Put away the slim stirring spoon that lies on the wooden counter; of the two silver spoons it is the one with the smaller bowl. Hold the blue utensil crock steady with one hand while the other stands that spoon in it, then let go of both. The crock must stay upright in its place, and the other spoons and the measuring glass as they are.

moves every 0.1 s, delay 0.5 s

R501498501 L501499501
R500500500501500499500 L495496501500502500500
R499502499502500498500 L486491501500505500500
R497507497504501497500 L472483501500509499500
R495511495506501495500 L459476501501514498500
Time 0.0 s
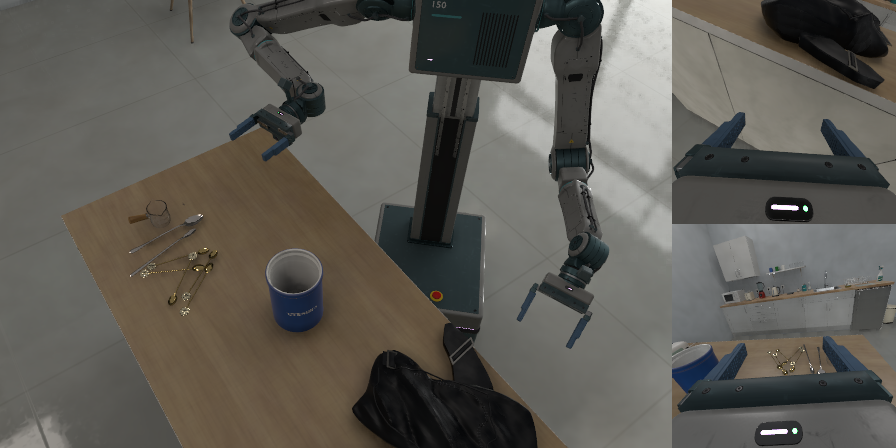C549 R442740520432507427427508568110e435732639 L614800428451552430415490553110e656786554

R492516492508501493500 L448470501501518498500
R490520491510500492500 L441466502501520498500
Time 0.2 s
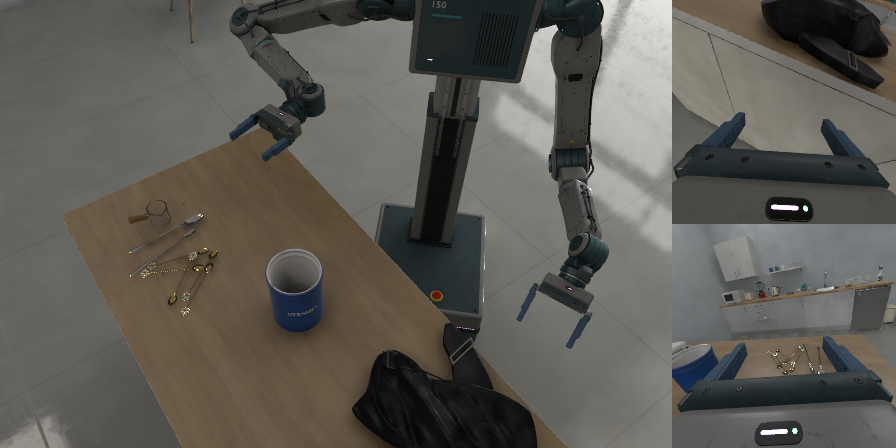C549 R442740520432507427427508568110e435732639 L614800428451552430416490553110e656786554

R488523489511500491500 L438464504500521499500
R487524489512500490500 L436463506499521500500
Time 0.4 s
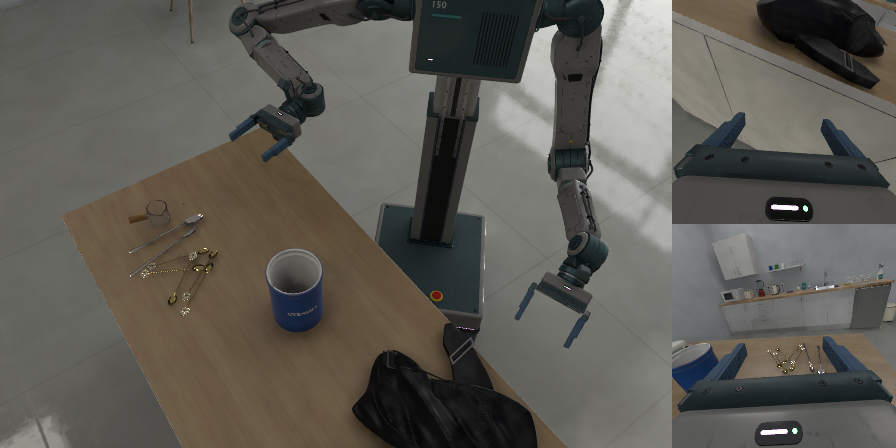C549 R442741520432509427428508568110e435732638 L612799428449552432417490555110e655786554

R485525488513500489500 L436463507499521501500
R483526487513500489497 L435464507499521501500
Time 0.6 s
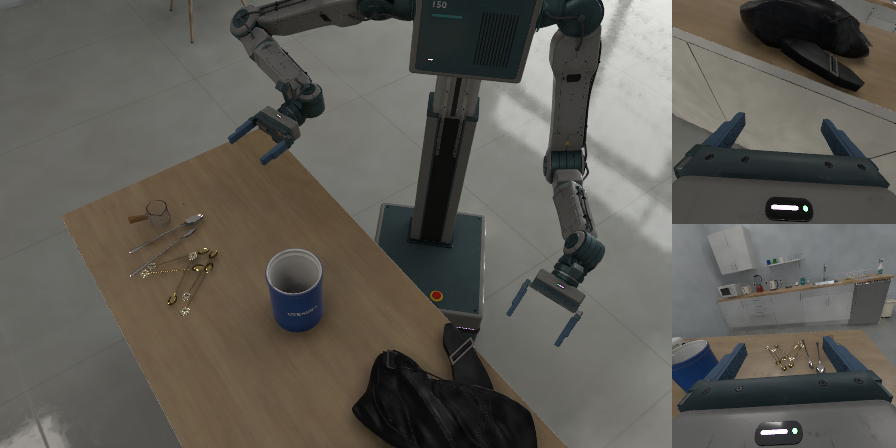C549 R441743519432513428428507569110e435733638 L605795428444553436422491561110e652786551

R480528486513500490500 L435465505499520502500
R477529485513500490487 L434467504498520503500
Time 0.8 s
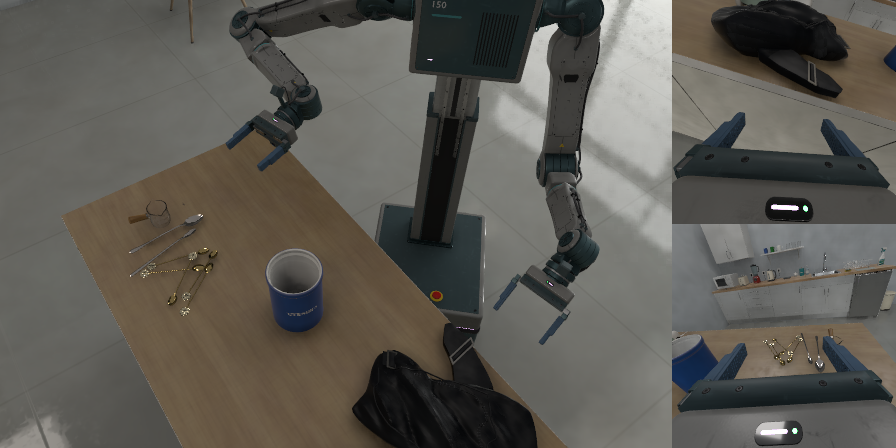C549 R439747517433521429429507570110e435733637 L595790428438554443429492570110e646785546

R474529484513500490500 L433469502498520505500
R472529484512499490487 L432472501498520506500
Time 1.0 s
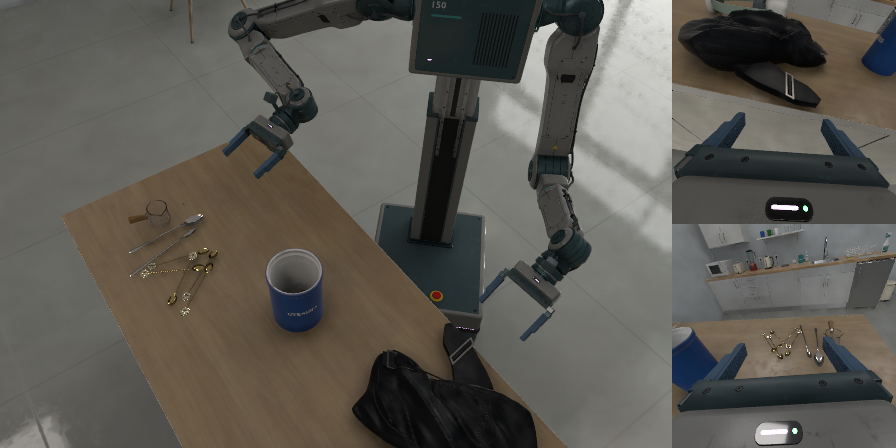C549 R437751515434529431429506570110e434734635 L584784428432554451438492578110e639783542

R471529484511499490500 L432474500498520507500
R469528485510499491487 L433477499498519508500
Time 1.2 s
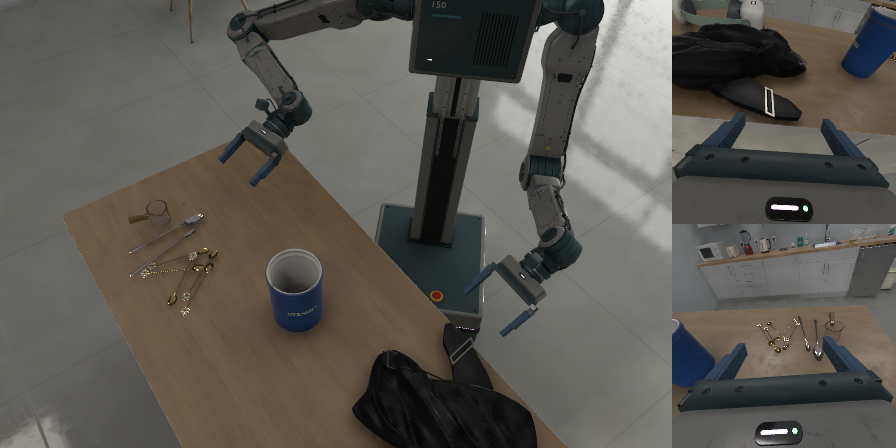C549 R434756512436538434430505571110e434734633 L574778429426553459447492585110e632780537

R469527486509498492500 L435480500498518509500
R469526488509498493489 L438483501498516510500
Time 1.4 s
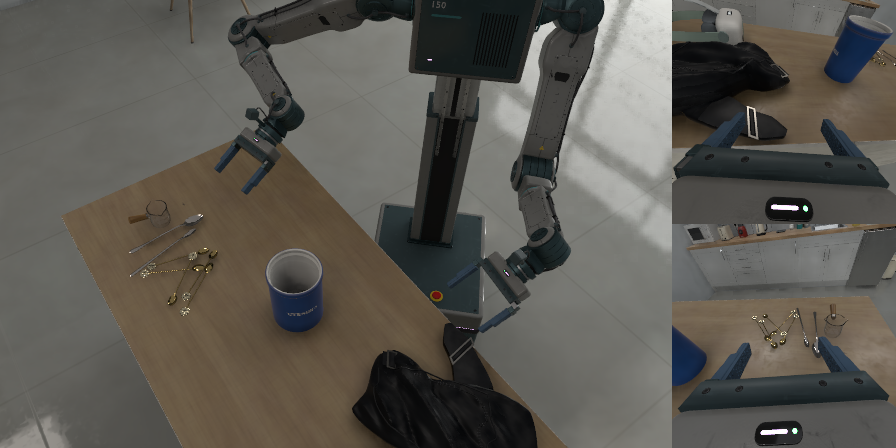C549 R430761510438546437430503571097e434736631 L563773429421551467457492590110e624776533

R470526489508498493500 L440486503498514510500
R470525491508499493496 L443488505497512511500
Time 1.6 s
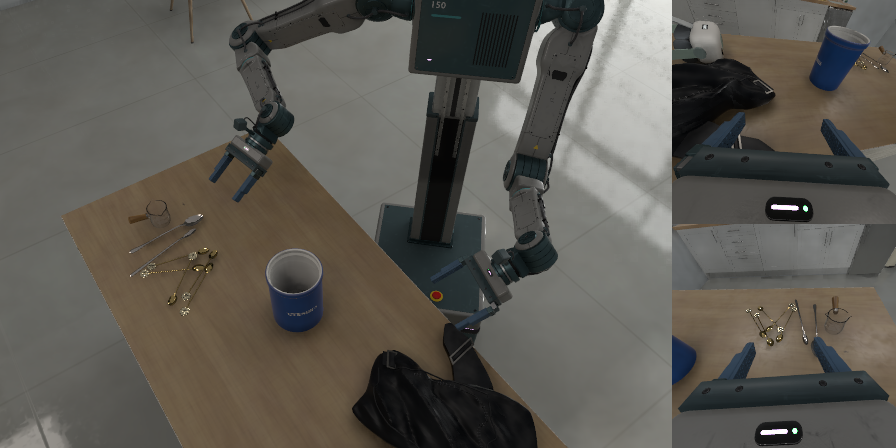C549 R425766507441554440430502571084e435739628 L551769429416548475468492594110e618772528

R472524493507499494500 L443490509497511512500
R475522495506499495500 L443492513497509513500
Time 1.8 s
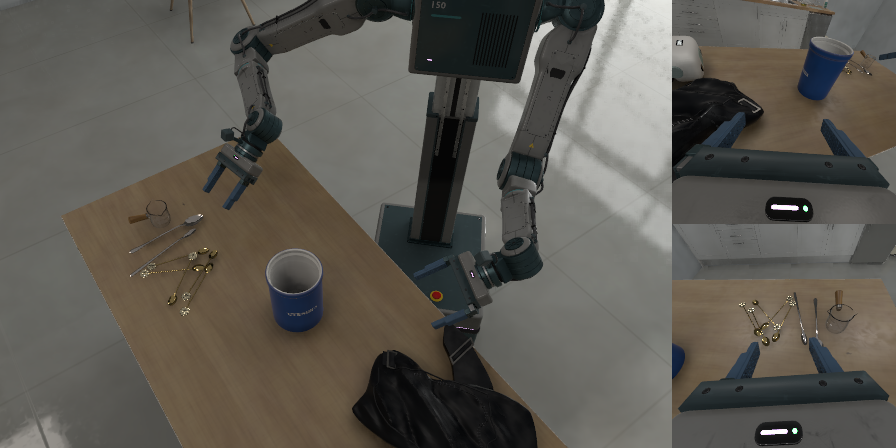C549 R420771504444561443429501571071e436741625 L540766429412544484479492597110e612766523

R478519497504499496500 L444493517497507514500
R481516498504499496500 L446494521497505514500
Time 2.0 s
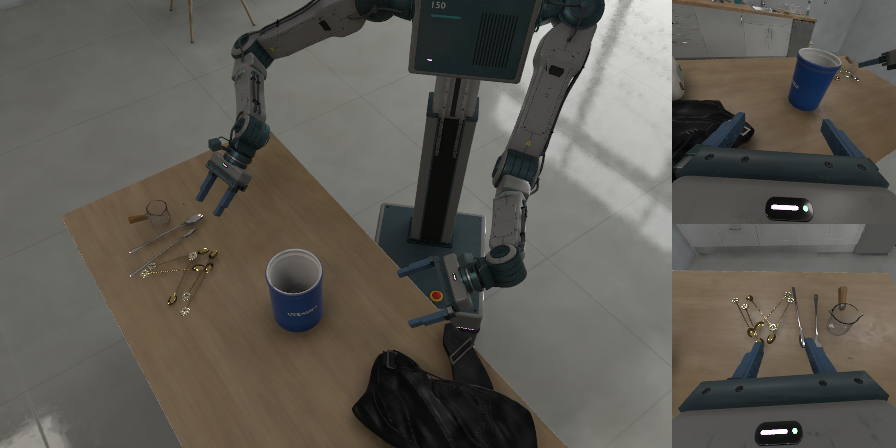C549 R414776502448566446429500570060e437744623 L529763428408539492488492599110e607760519

R484512499503499497500 L452495522497503513500
R487509499502499497500 L460495522498502511500
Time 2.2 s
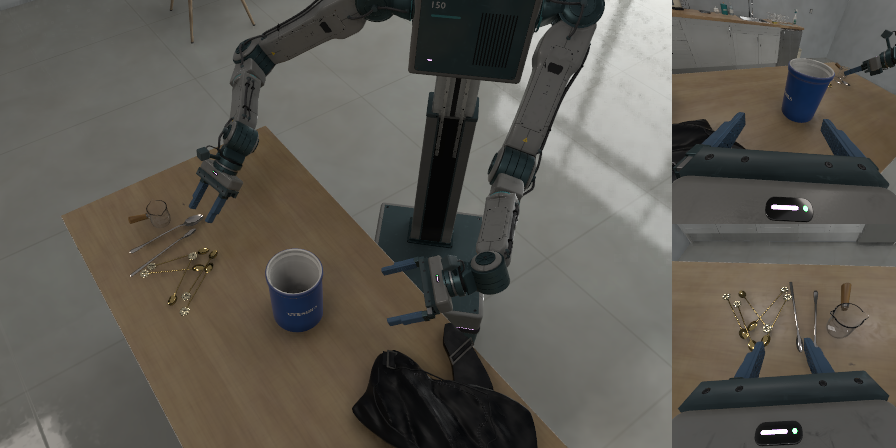C549 R409780500451570449428500570056e438746620 L520762429406533499496493600110e603754516

R491507500502499498500 L470497518498501508500
R494505501 L480497514499500506500
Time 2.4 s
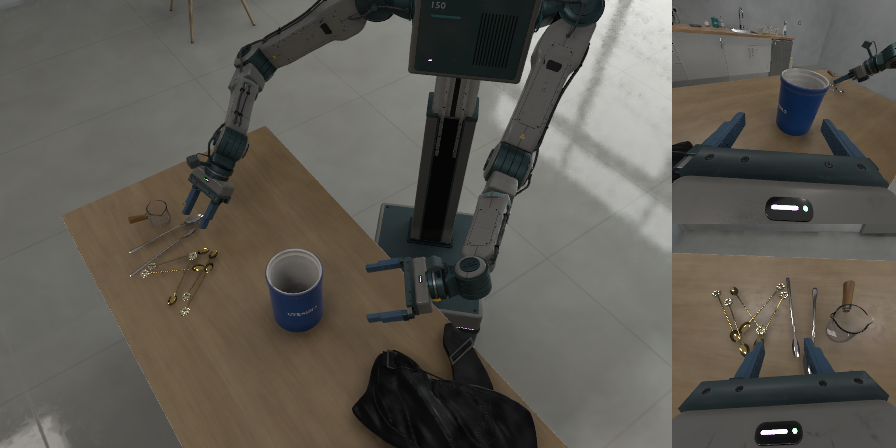C549 R405784499453573451428500569056e439748617 L510761431404526503502495600110e599749513

R497502501 L488497509
L495497506
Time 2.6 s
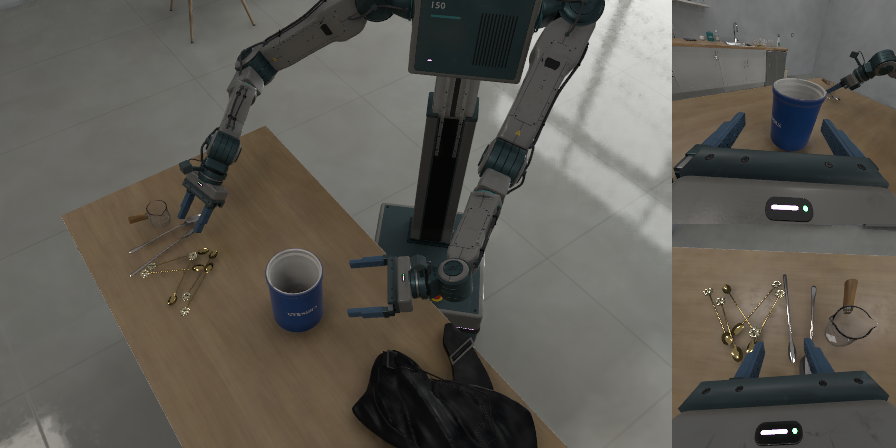C549 R402787498455575452427500569056e440749615 L501760434402519506505497600110e596746513

hold
hold
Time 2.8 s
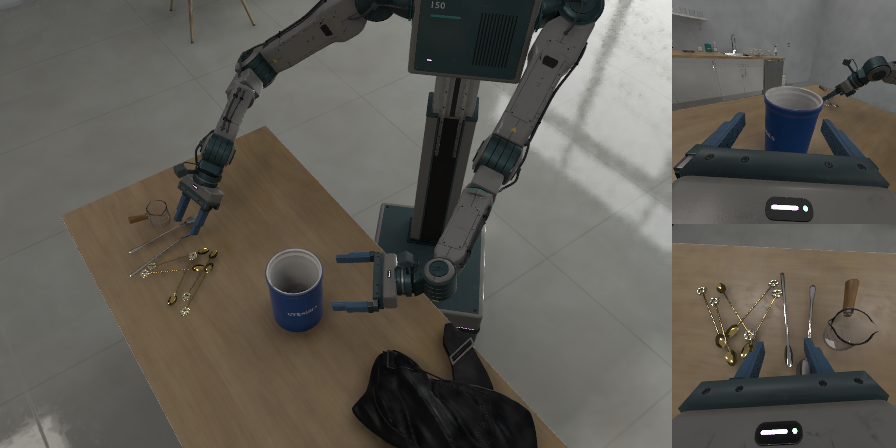C549 R399789498457577453427500568056e440750613 L494759437401513507507499600110e592743513

hold
hold
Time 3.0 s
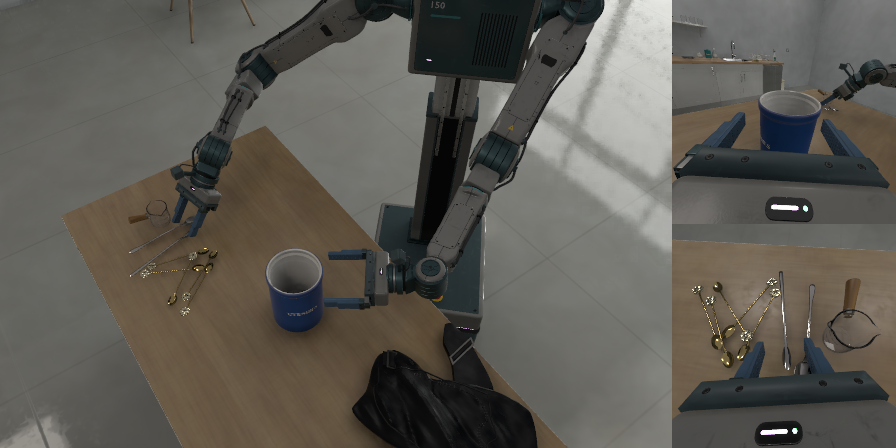C549 R398790498457578453426500568056e440750612 L490759439401510507507500600110e590742514

hold
L503497502
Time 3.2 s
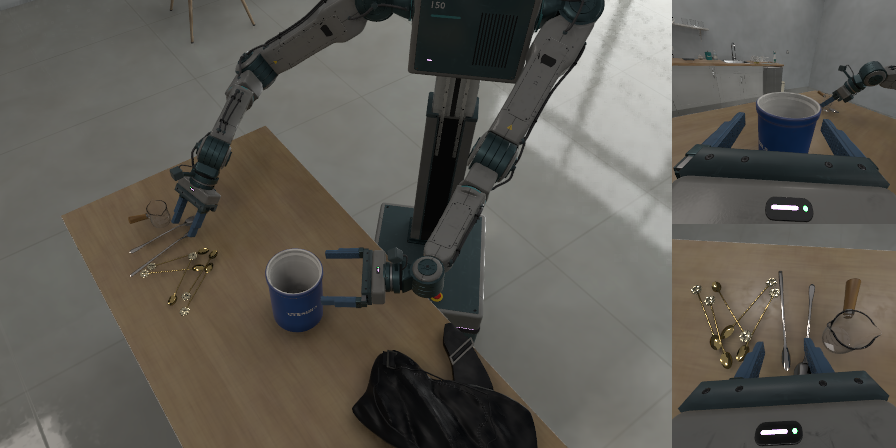C549 R398790498457578454426500568056e440750612 L489759439401509506506500600110e589742514

R502496502 L504496503
hold
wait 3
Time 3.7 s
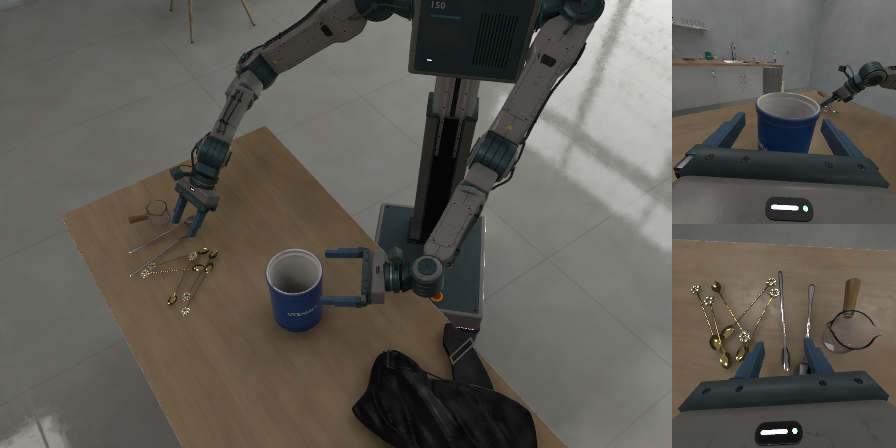C549 R398790498457578454426500568056e440750612 L489759440401509506506500600110e589742514

R501498501500500500474
R500499500 L500499502
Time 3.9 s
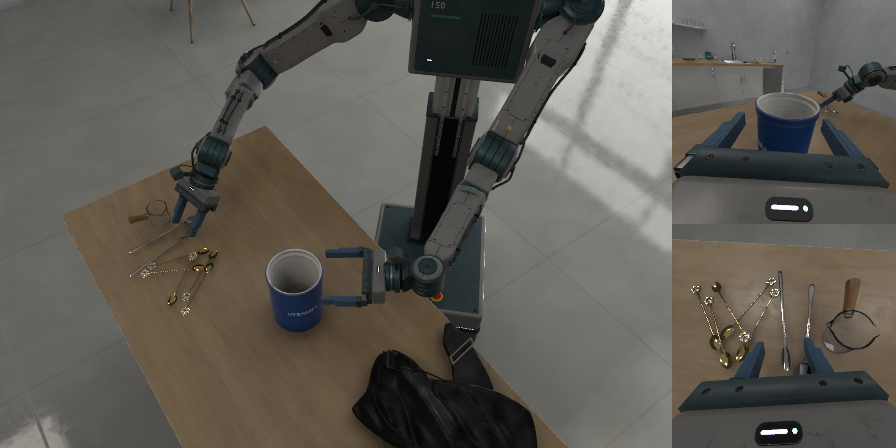C549 R398790498457578454426500568056e440750612 L489759440401509506506499600110e589743515

R499500499 L499500503499501500500
R498500497 L497501504
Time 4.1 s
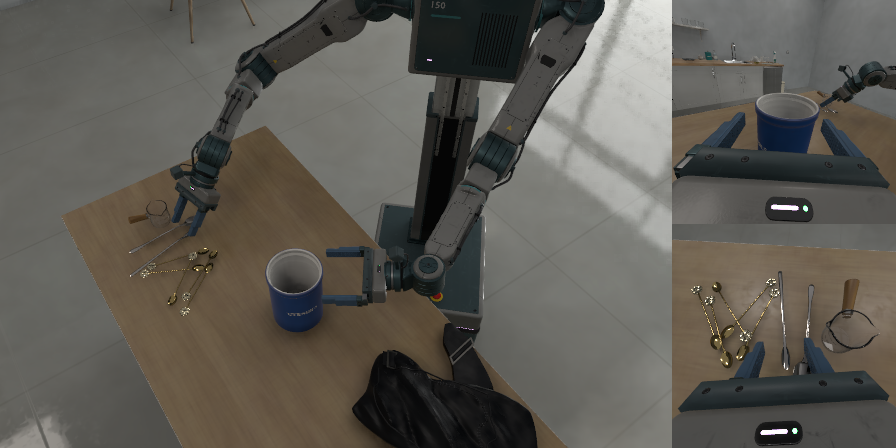C549 R398790498457578454426500568056e440750613 L490759440401509506506500600110e589743515

R497501497 L496501504
R497501497 L495501504
R497501497 L495501504500501500500
R497501497 L496501504
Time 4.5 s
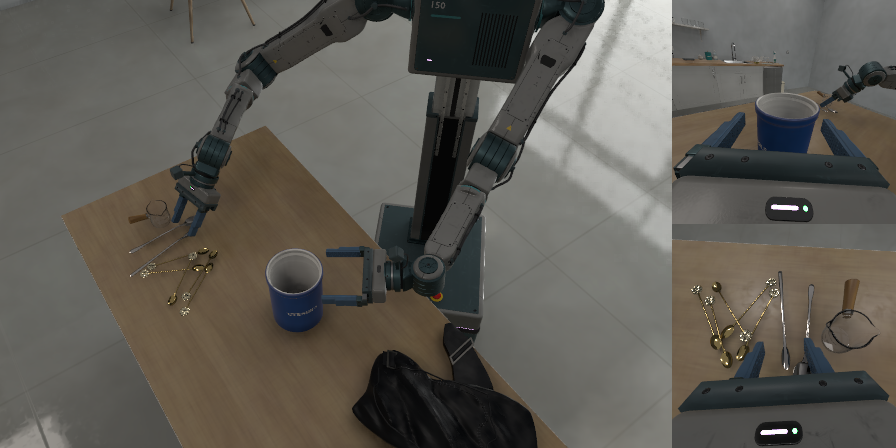C549 R398790498457578454426500568052e440750613 L490759440401509506506499600110e589743515

R497501497 L496501504
R497502497 L496501504500501501500
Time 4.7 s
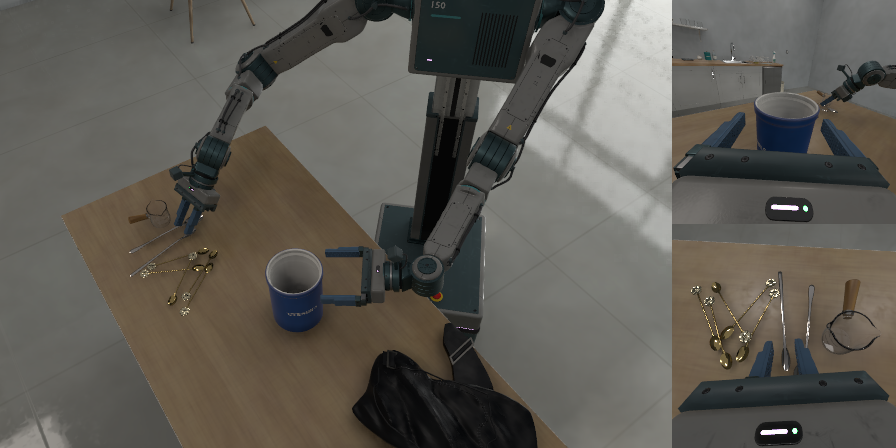C549 R397790497457578454427500568030e440751612 L489759440401509507507500600110e589742515

R497502497 L495499504500502501500
R497503497500501500500 L494499504
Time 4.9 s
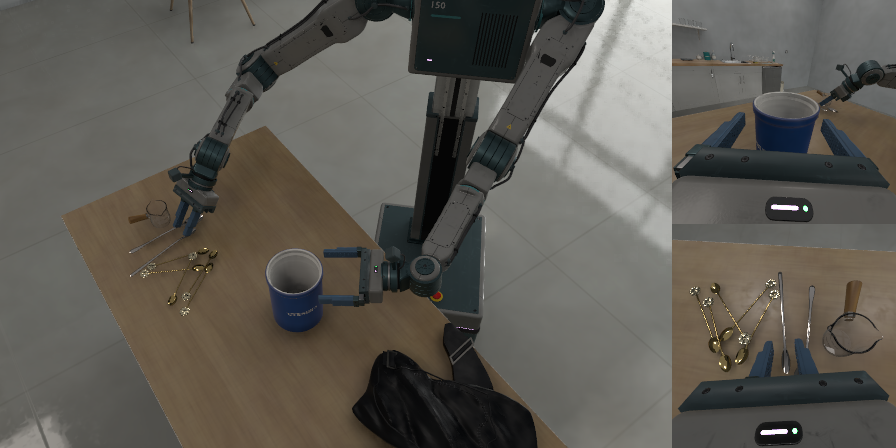C549 R397791497457578454426500568030e441751611 L488760441401509507507500600110e588742514

R498503497 L495499504
R499503498 L497499504
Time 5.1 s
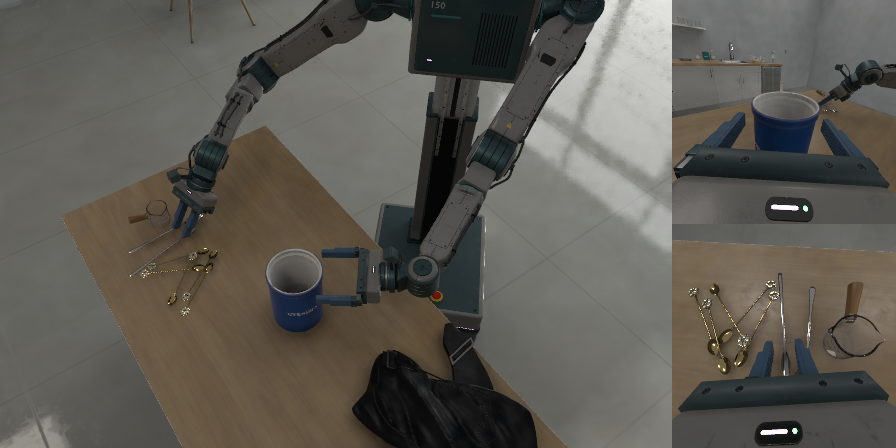C549 R396791496457578454427500568030e441752610 L487760441401509508508500600110e588740514

R499504499 Le498479490
R500504500
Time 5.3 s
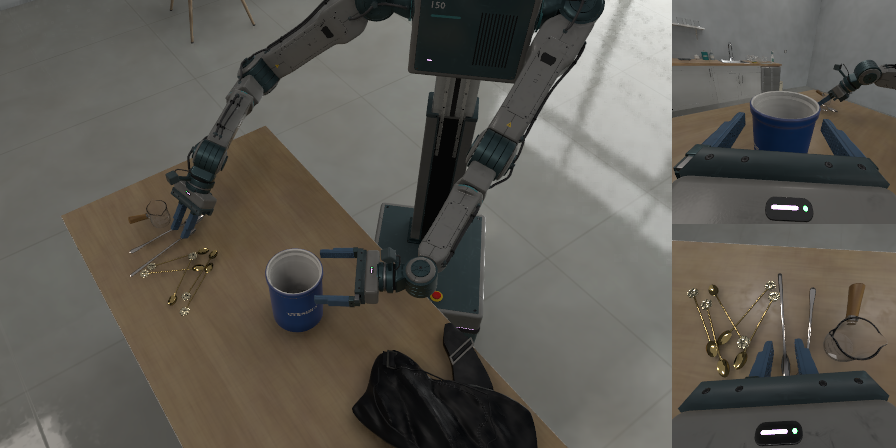C549 R395792495457578454426500568030e442753609 L486761441401509508508500600110e588738513

R500505500
R501505501
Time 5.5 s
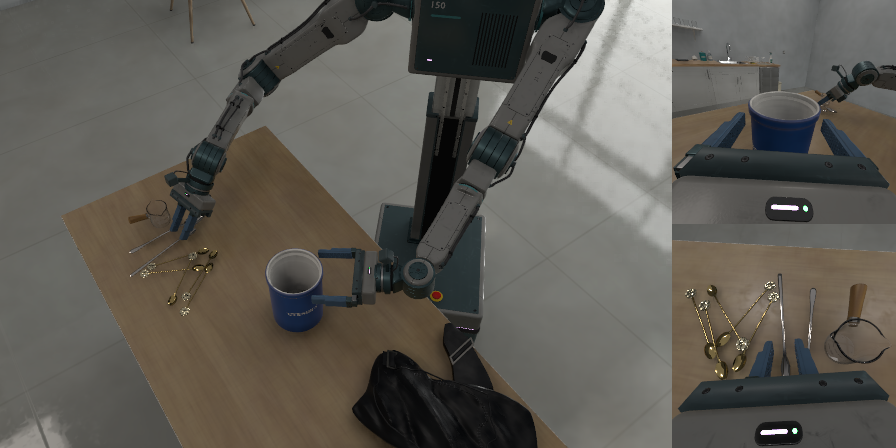C549 R395793495457578454427500568030e442753608 L484761441401508510510500600110e587734510

R501505501
R501505501
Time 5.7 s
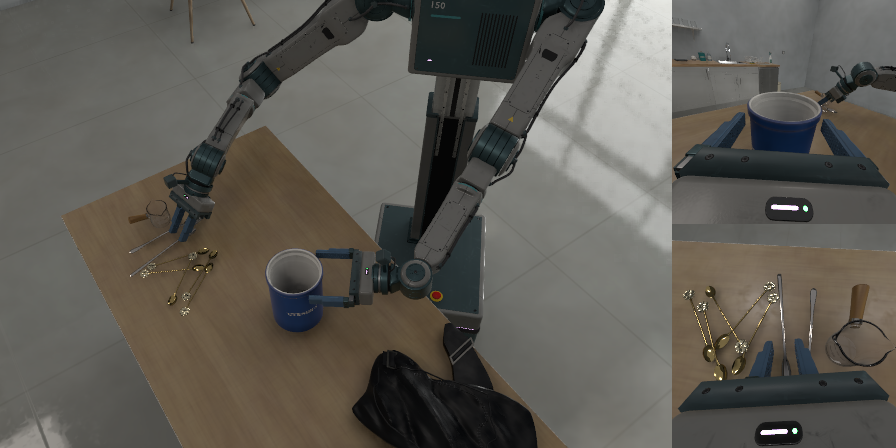C549 R394793494457578454427500568030e443754607 L483761441401508510510500600110e587731509

R501506501
R501506501
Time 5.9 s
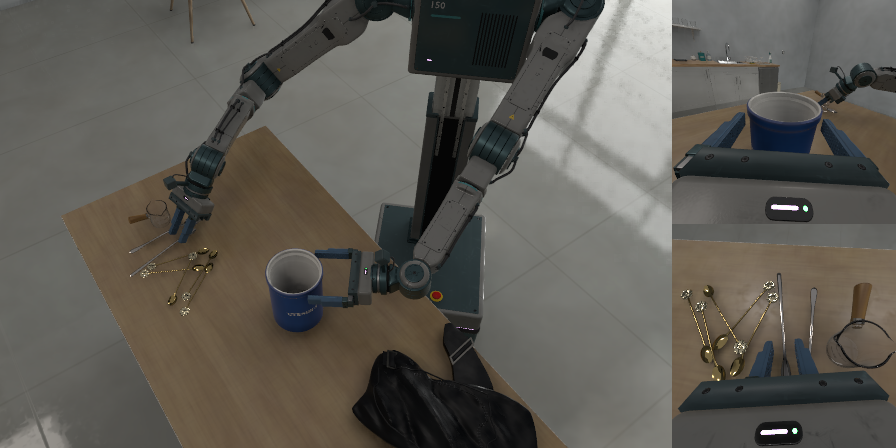C549 R394794494457578454427500568030e443755606 L483761442401508510510500600110e586728508

R501498501
hold
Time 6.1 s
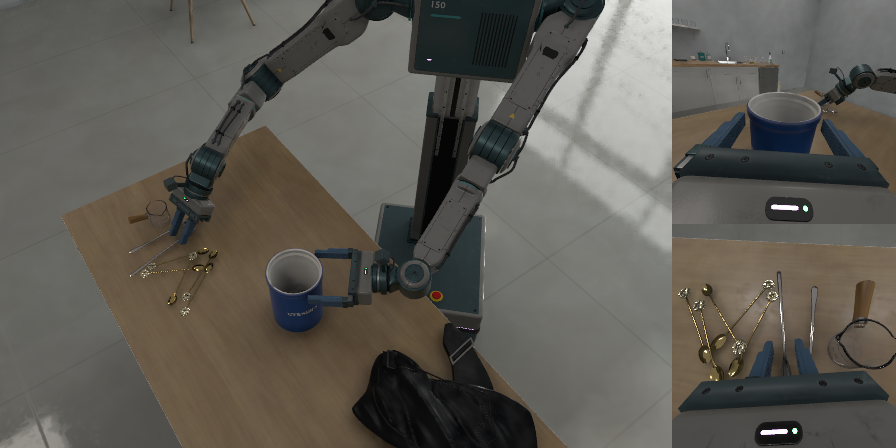C549 R394796494457578454427500568030e444755606 L483761442401508510510500600110e586728508

hold
hold
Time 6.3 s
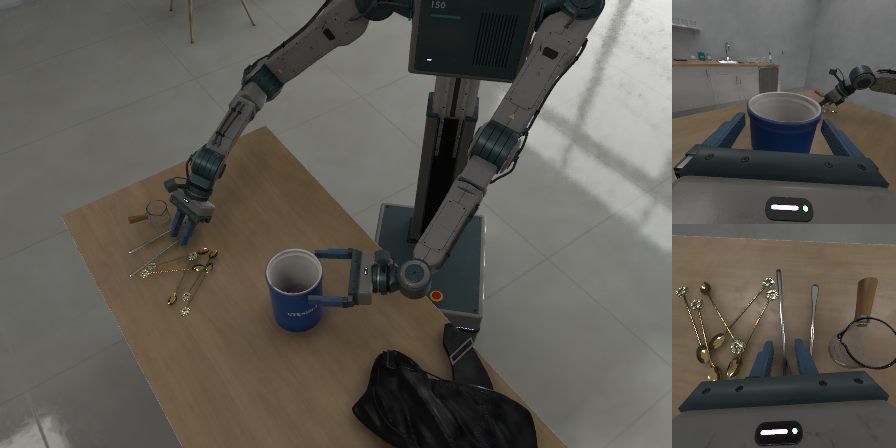C549 R394797494457578454427500568030e444756606 L483761442401508510510500600110e586728508

hold
hold
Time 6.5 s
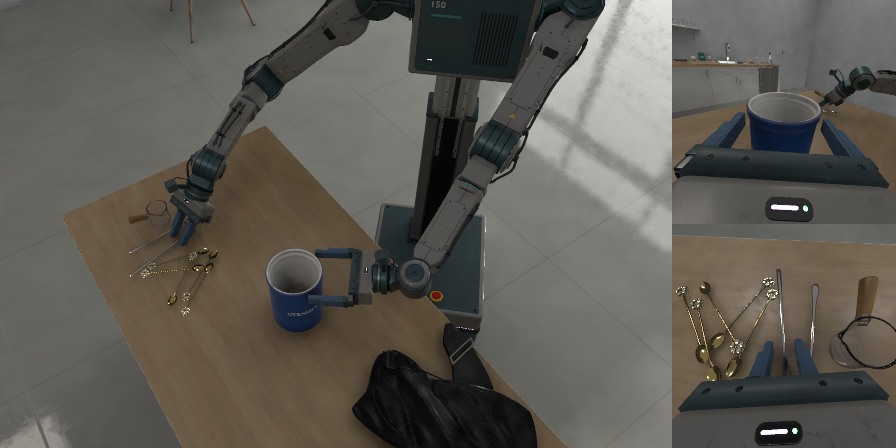C549 R394797494457577454427500568030e445756606 L483761442401508510510500600110e586728508

R501498501500500500497 L503497503500500500497
hold
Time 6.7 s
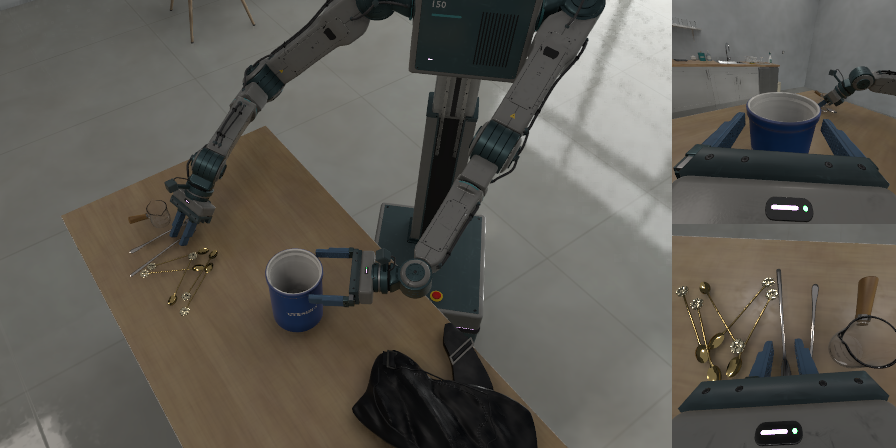C549 R394797494457578454427500568030e445756606 L483761442401508510510500600110e586728508

hold
hold
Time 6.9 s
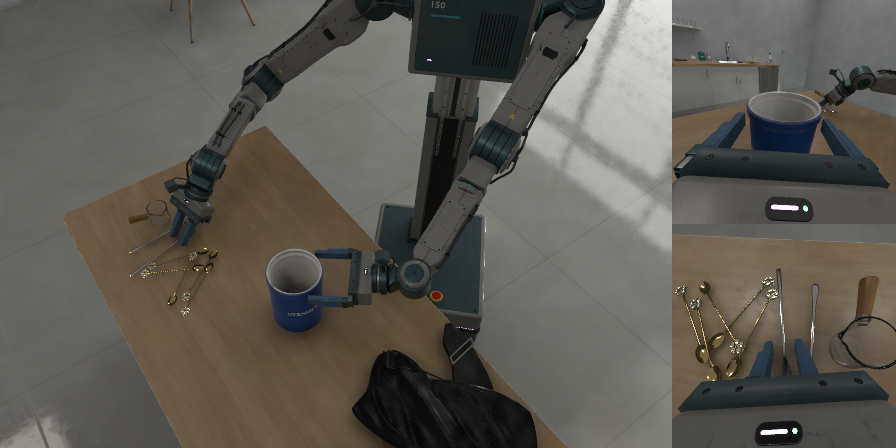C549 R394797494457578454427500568030e444756606 L483761442401508510510500600110e586728508

L503498503500500500497
R501498501500500500497
L503497503500500500497
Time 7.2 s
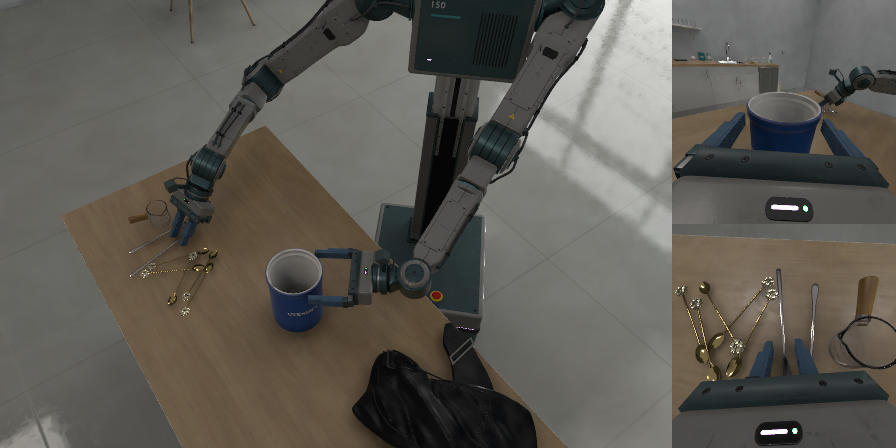C549 R394797494457578454427500568030e444756606 L483761442401508510510500600110e586728508

R501498501500500500497
L503497503500500500497
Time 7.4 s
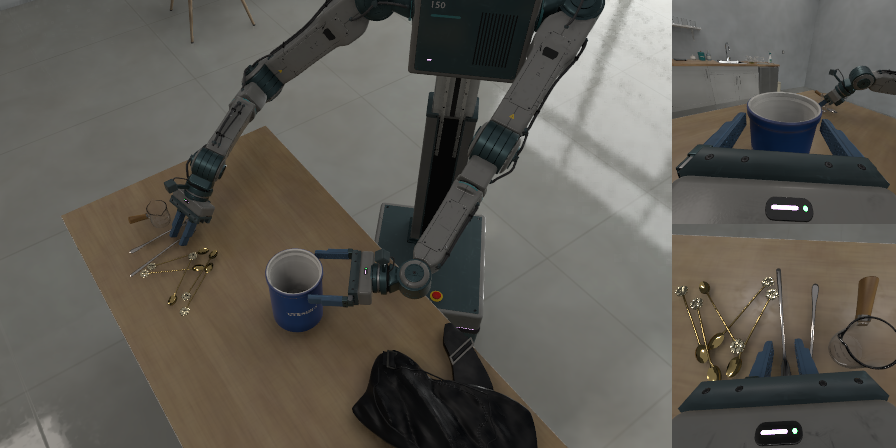C549 R394797494457578454427500568030e444756606 L483761442401508510510500600107e586728508

R501498501500500500497
L503497503500500500497e500504502
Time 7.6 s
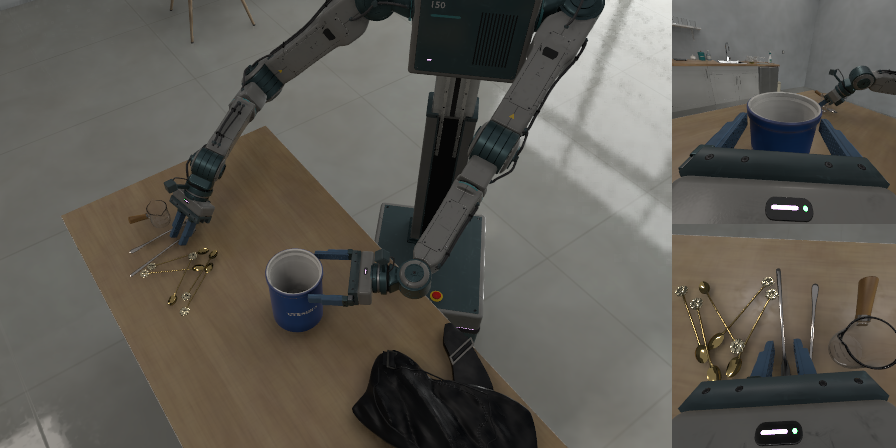C549 R394797494457578454427500568027e444756606 L483761442401508510510500600104e586728508

R501498500500500500497 Le500504502
L502498504500500500497
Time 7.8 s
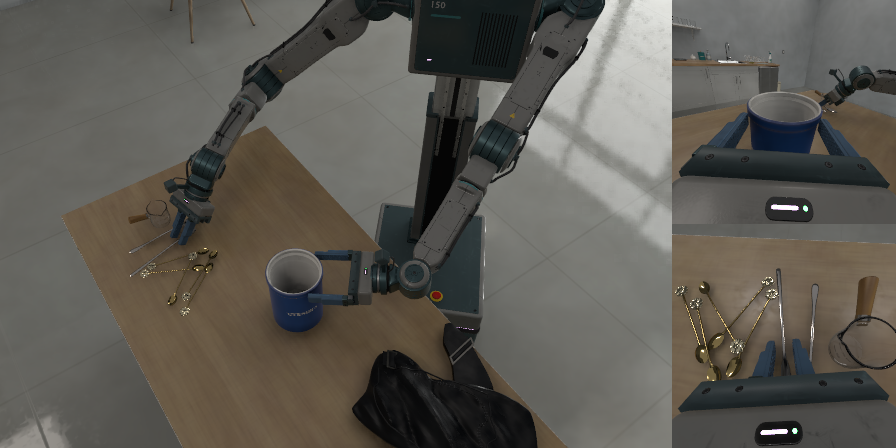C549 R394797494457578454427500568024e444756606 L483761442401508510510500600101e586727507

R502498501500500500497
L502497505500500501497
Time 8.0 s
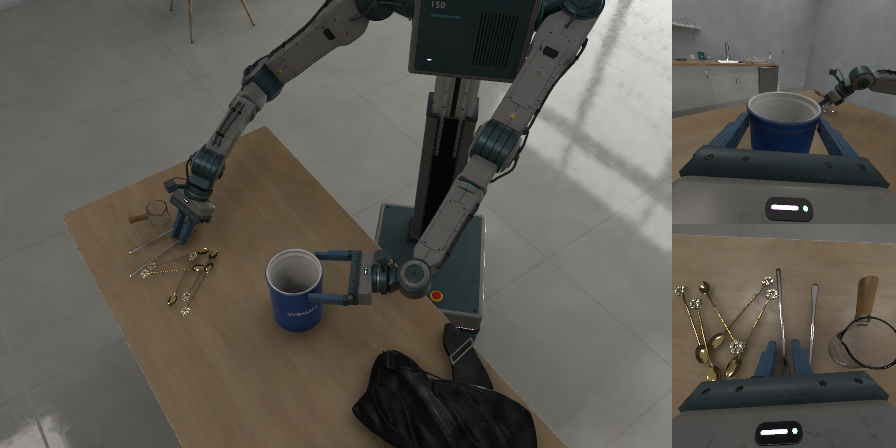C549 R394797494457578454427500568021e444756606 L483761442401508510510500600099e586727507

R501498502500500501497
L502497505500500500497
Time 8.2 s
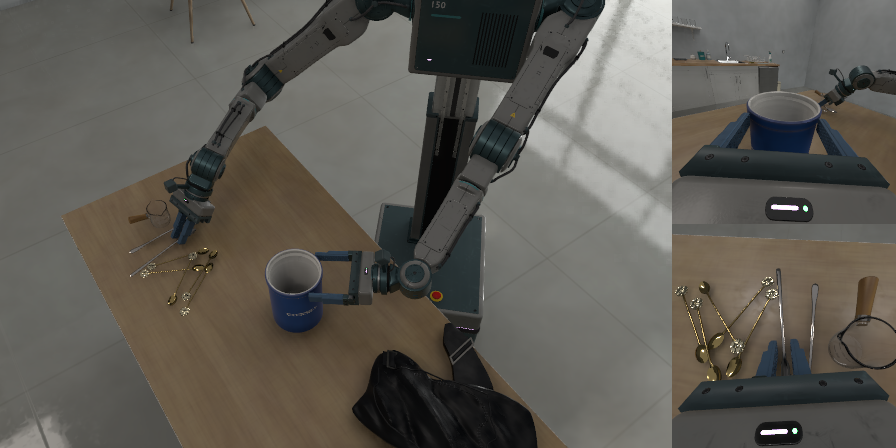C549 R394797494457578454427500568018e444756606 L483761441401509510510500600096e586727507

R501498501500500500497
L502497505499500500497
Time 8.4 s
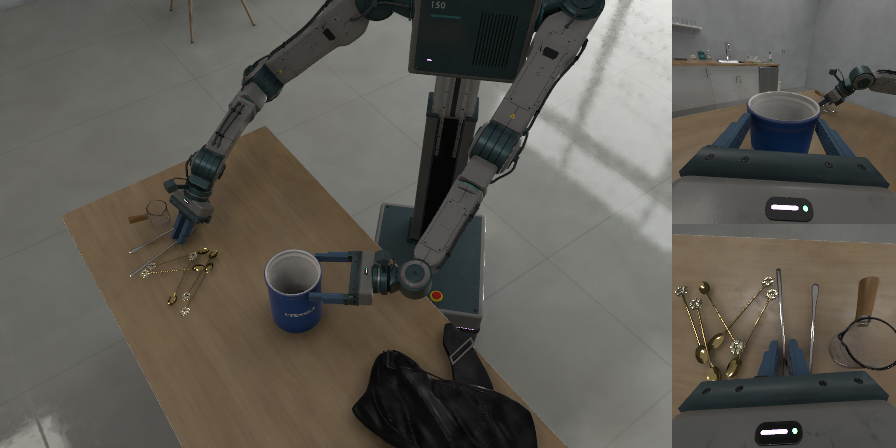C549 R394797494457578454427500568015e444756606 L483761441401509510510500600093e587728508

hold
hold
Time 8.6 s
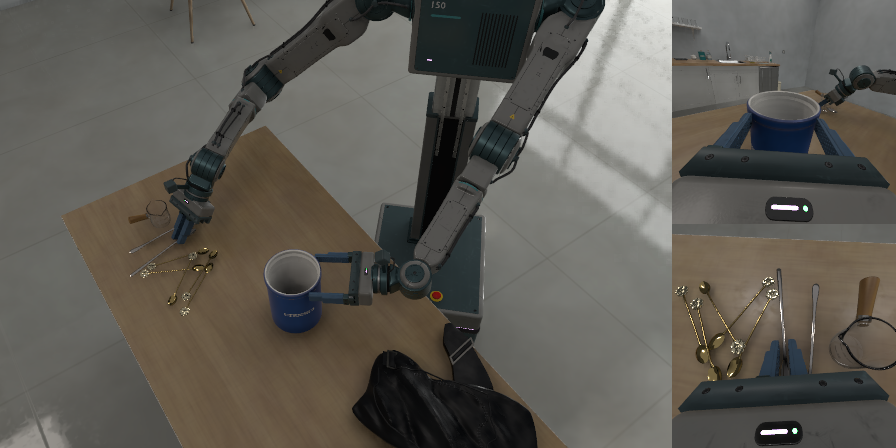C549 R394797494457578454427500568012e444756606 L483762441401508510510500600090e587728508

L502497504500501500500
hold
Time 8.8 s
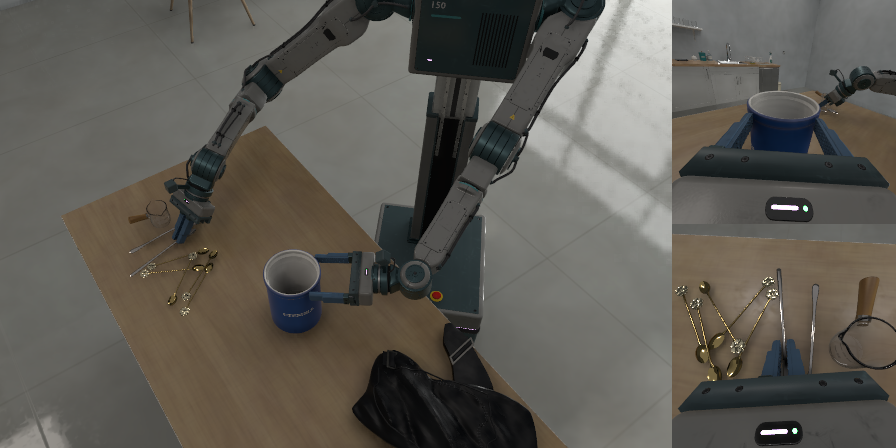C549 R394797494457578454427500568008e444756606 L483761441401508509509500600088e587729508

hold
hold
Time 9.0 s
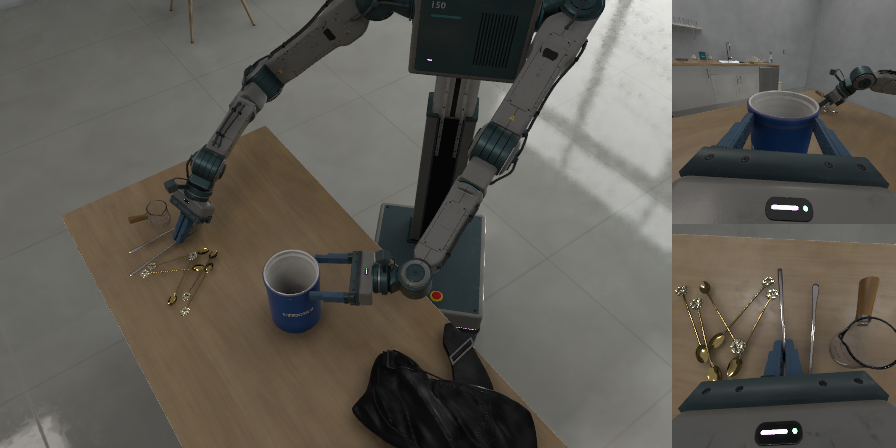C549 R394797494457578454427500568004e444756606 L483761441401508509509500600085e587730509

hold
L503497503500500500525
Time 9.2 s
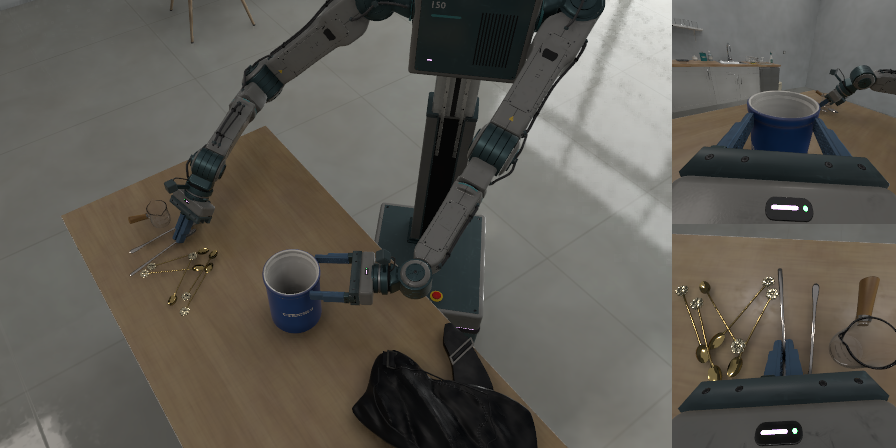C549 R394797494457578454427500568004e444756606 L483761441401508509509500600086e587731509

hold
hold
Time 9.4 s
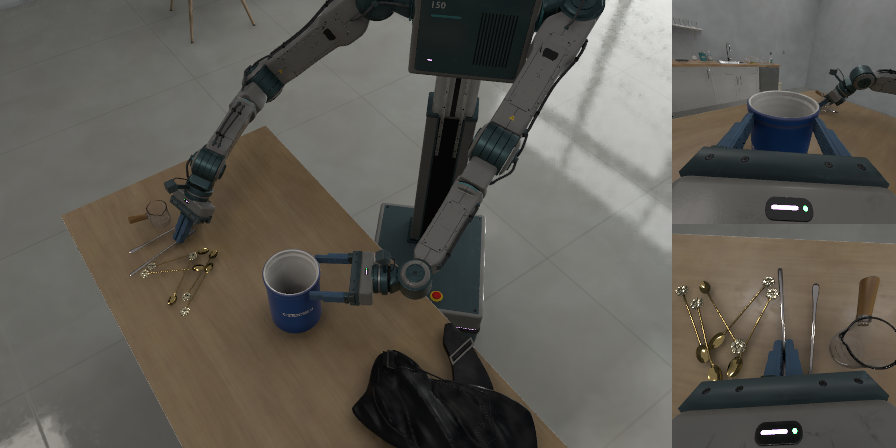C549 R394797494457578454427500568004e444756606 L483761441401508509509500600085e587729508

L502497504
hold
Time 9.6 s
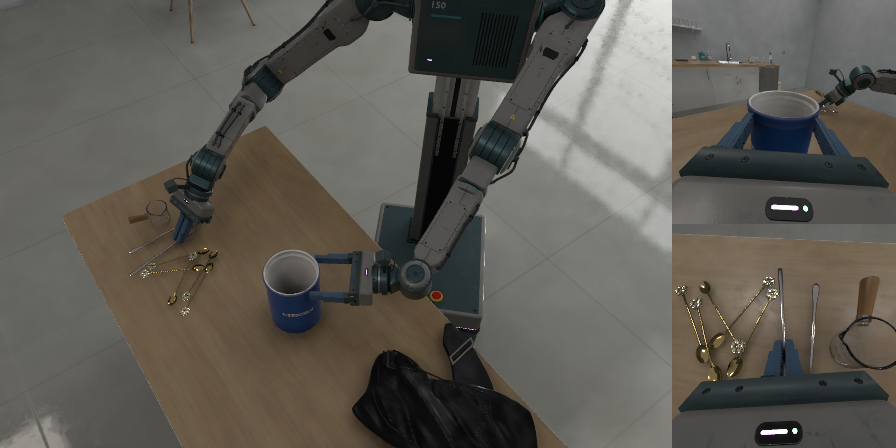C549 R394797494457578454427500568004e444756606 L483761441401508510510500600085e587728508

L502497503
L501497503500499500500e499510507
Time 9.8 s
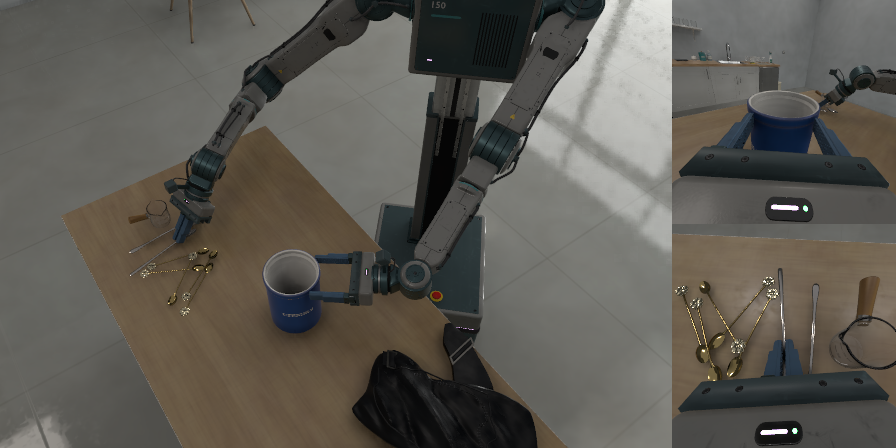C549 R394797494457578454427500568004e444756606 L483762441401508509510500600085e587728508

Le499513508
hold
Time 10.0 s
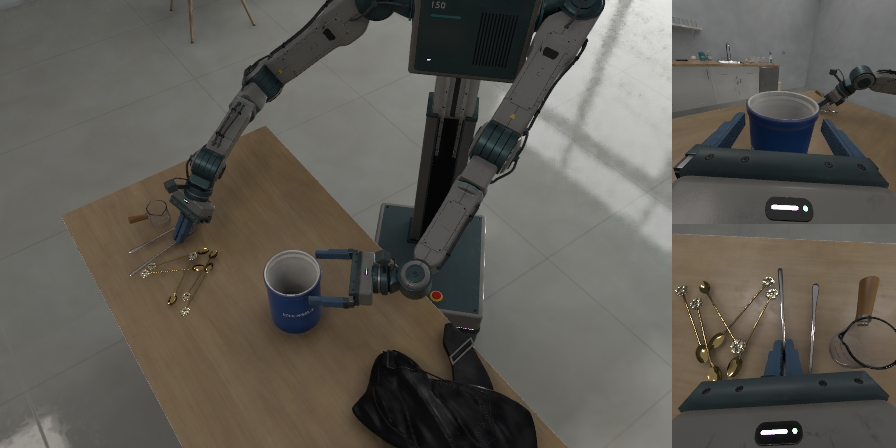C549 R394797494457578454427500568004e444756606 L483761441401508510510500600110e587728508

L502496503
hold
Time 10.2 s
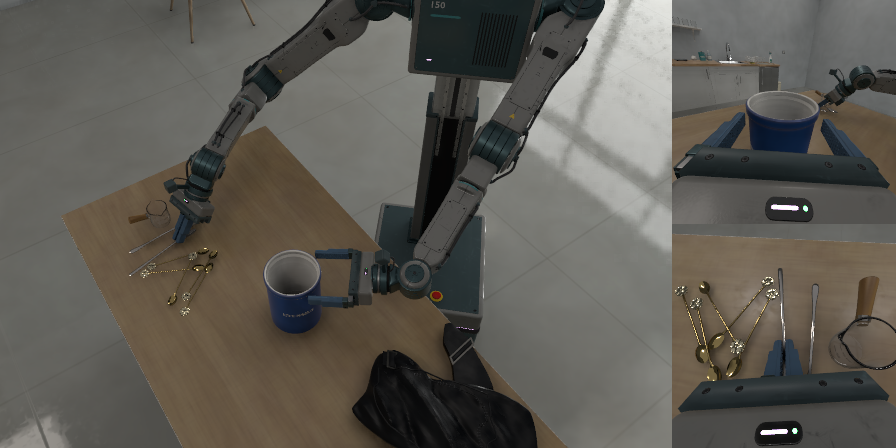C549 R394797494457578454427500568004e444756606 L483762441401508510510500600110e587728507

hold
hold
